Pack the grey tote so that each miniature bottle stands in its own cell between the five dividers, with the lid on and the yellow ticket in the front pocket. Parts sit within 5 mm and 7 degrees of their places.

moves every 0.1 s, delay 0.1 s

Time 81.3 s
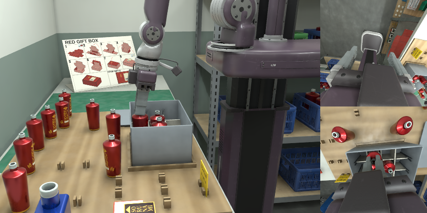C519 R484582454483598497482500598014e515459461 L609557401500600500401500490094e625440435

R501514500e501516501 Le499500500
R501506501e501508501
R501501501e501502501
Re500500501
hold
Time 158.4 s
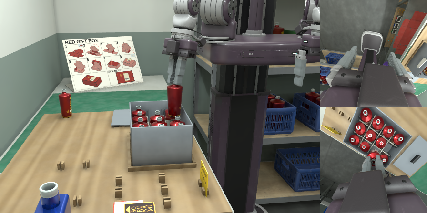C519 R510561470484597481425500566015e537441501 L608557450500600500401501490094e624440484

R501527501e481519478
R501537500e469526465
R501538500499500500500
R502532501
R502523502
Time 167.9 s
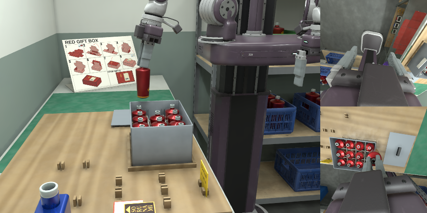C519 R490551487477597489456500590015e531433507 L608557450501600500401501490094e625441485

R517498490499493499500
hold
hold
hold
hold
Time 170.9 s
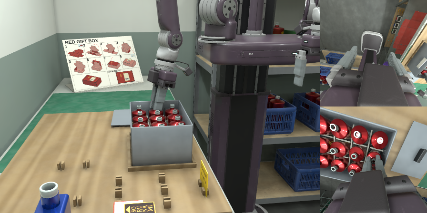C519 R496586483479597487449500586015e508461491 L608557450500600501401501490094e625441484

hold
R501499502
R501493502
R501483502
R498478510501502499500
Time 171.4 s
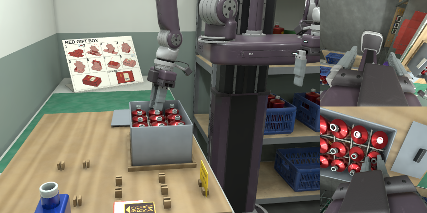C519 R495584483479597487449500586022e510457493 L608557450501600501401501490094e625441484

R494480524503507497500
R489487538504511495525
R485495547504513495500
R485503550504514494500
R485506550504514493500
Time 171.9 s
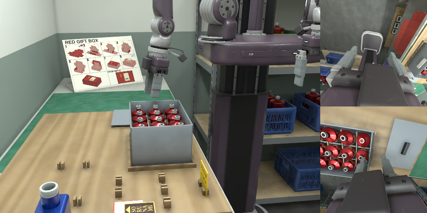C519 R491577497483598493461500592044e509452504 L608557450500600501401500490094e625441484

R485509550503514493500
R486512549502514494500
R487517546501513494500e472517535 Le500499500
R486524542500512494500e470524535 Le500499500
R489528532500509496500
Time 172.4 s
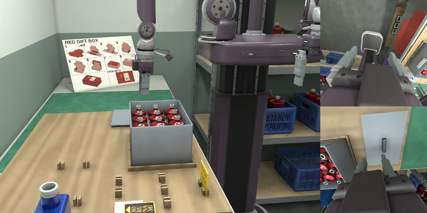C519 R483584522495600500484499599044e496457521 L608557450500600501401500490094e625441484

R493526519500505498500
R497517508
R499507502501501500500
hold
hold
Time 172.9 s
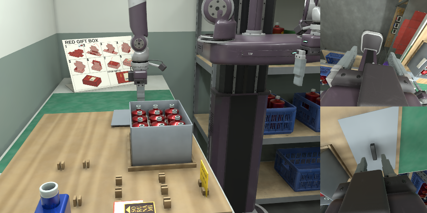C519 R480595531500600500493500600044e489469530 L608557450500600500401501490094e625440484

hold
hold
hold
hold
hold
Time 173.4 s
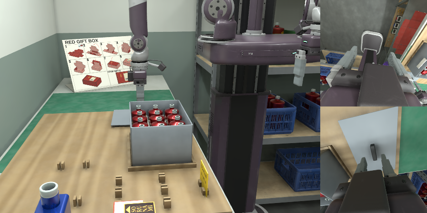C519 R480595531499600500493500600044e489469529 L608557450500600500401501490094e625440484

hold
R501511501
R500522500
R501526500
R501524500
R501519500
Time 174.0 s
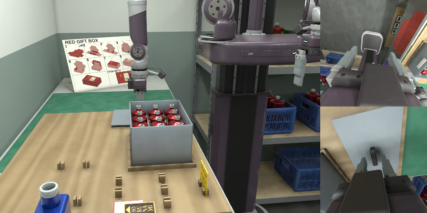C519 R480605531500600500493500600044e489479529 L608557450501600500401501490094e625440484

R501512500
R501505500
hold
hold
R500499501500500500460
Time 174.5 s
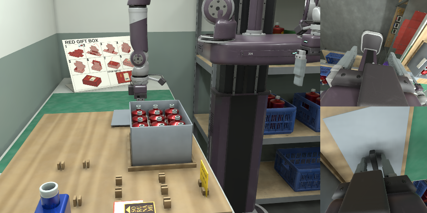C519 R480609531499600500493500600044e489482529 L608557450500600500401501490094e625440484

R501499500500500500460
R501499500500500500470
hold
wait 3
Re490499503
Re483498504
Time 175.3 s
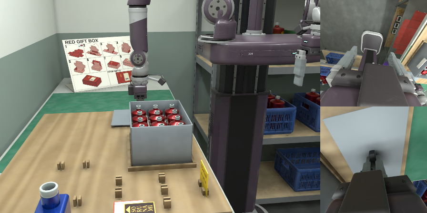C519 R480609531500600500493500600015e489482529 L608557450501600500401501490094e625440484

Re481498505
R501499500e473498506 Le500500500
Re467497508
Re478500506
Re486500504 Le499500500
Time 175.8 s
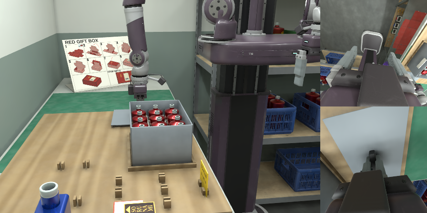C519 R480609531500600500493500600015e481482531 L608557450500600500401501490094e625440484

Re484501504 Le500500500
hold
R499495500e495496502 Le500500500
R500483500
R501469500
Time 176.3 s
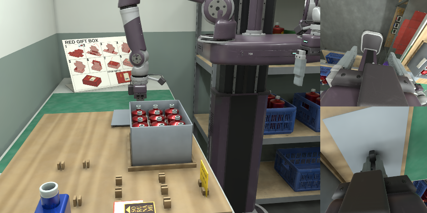C519 R480609531500600500493500600015e477481532 L608557450500600500401500490094e625440484

R501455500
R501447498500498501500
R503446491500493500500
R504452484500488500500
R505465479500486500500
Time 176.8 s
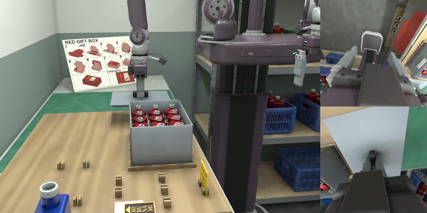C519 R481586529499600500489500599015e487459528 L608557450501600500401501490094e625440484

R506477478500485499500
R507484476500483499500
R507489473499482500500
R509494472499481500500
R508496472499481500500
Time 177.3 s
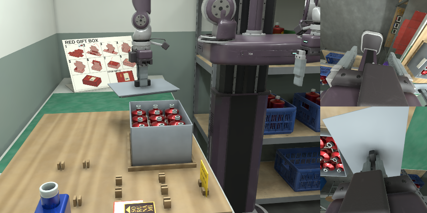C519 R484574515499600500458500591015e496447514 L608557450501600500401501490094e625440484

R508497472500481500500e508499477
R508498471500480500500
R508498471500480500500
R507498472499481500500
R507499472499481500500
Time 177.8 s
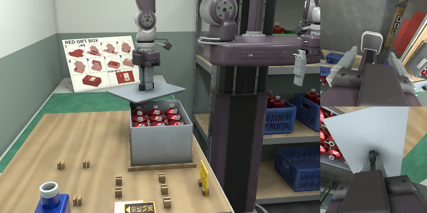C519 R488573501499600500431500573015e499447504 L608557450501600500401501490094e625441485

R508499472499480500500e514502480 Le500500499
R508498471500480500500e515502480
R508497472500481500500e512501480
R507497471499481501500e510501480
R507498471499481500500e509502480
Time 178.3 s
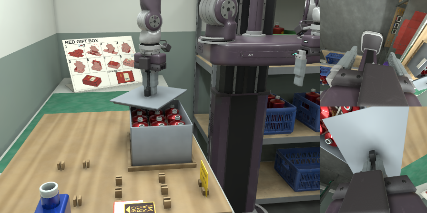C519 R492573485500600500409500541015e505448491 L608557450501600500401501490094e625441485

R507498471500480500500e510502481
R507498471499480500500e510502481
R508498472499481500500e510503482
R508498472499481500500e510503483
R507499475499483500500e509503485
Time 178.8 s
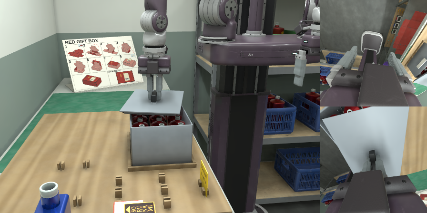C519 R496573471500600500401500511015e509448483 L608557450501600500401501490094e625441484

R505498480499486501500e507503489
R503498488500491500500e504502493
R502498496500497500500e501501497
Re500501500
hold
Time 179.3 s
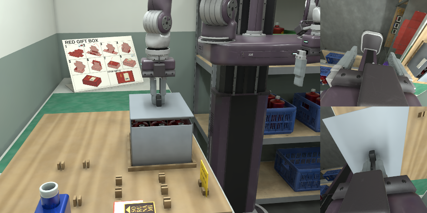C519 R498573462500600500400500490015e513449478 L608557450501600501401501490094e625441484

hold
hold
R501503501
R500508502
R500509502
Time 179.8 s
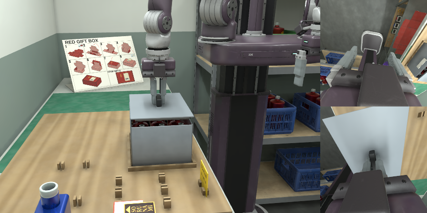C519 R498574462500600500400500490015e512451477 L608557450500600501401501490094e625441485

R501508501
R501507501
R501505501
hold
hold
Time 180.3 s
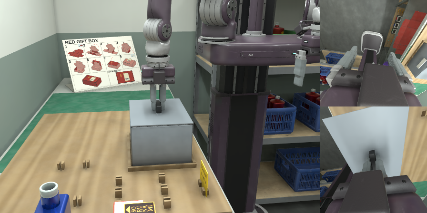C519 R498579463500600500400500490015e510454475 L608557450500600501401501490094e625441485

hold
hold
hold
R501500501499500500514
hold
hold
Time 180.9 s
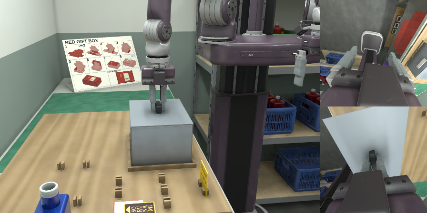C519 R498579463500600499400500490030e510454475 L608557450500600501401501490094e625441485

R501499501500500500500
R501493501
R501482500
R506477492
R513479479
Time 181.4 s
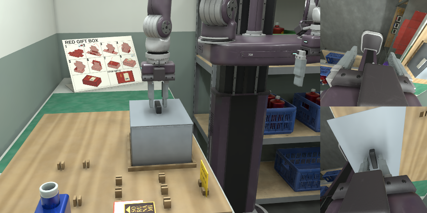C519 R498575462500600499400499490029e511451477 L608557450501600501401501490094e625441485

R519486466500500500503
R522494458
R524500455
R524503455
R524504456
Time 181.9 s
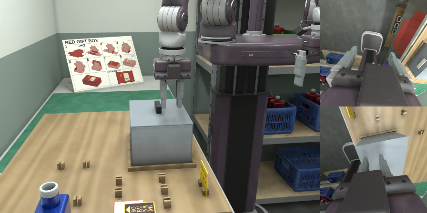C519 R510571440499600500400499490032e524450467 L608557450501600501401501490094e625441485

R525505456
R525508456
R524511456
R523517458
R521524462
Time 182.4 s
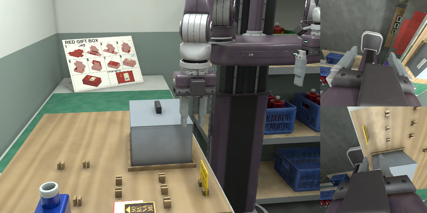C519 R521575419500600500400500490032e531458457 L608557450501600500401501490094e625441485

R517527470
R510527482
R505520493
R502509499
hold
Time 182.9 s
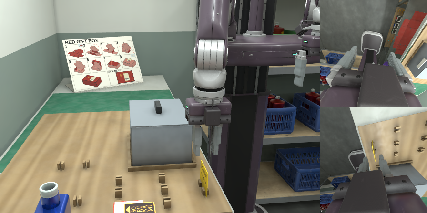C519 R527588408500600500400500490032e535472447 L608557450501600501401501490094e625441485

R501499501
hold
hold
R500509501
R500519501
R500524502
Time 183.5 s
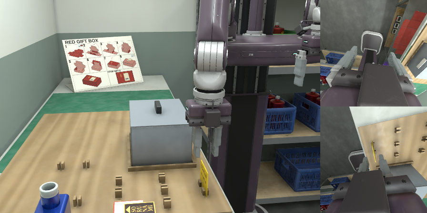C519 R527589408500600499400500490032e535473446 L608557450500600501401501490094e625441485

R500523501
R501517502
R501511502
hold
R501500501
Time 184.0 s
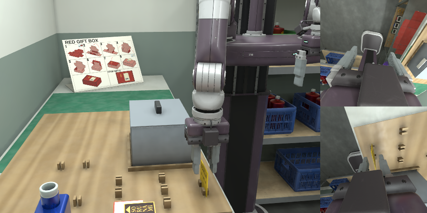C519 R527600408500600499400500490032e534482443 L608557450500600501401501490094e625441485

hold
R501499500500500500467
hold
hold
hold
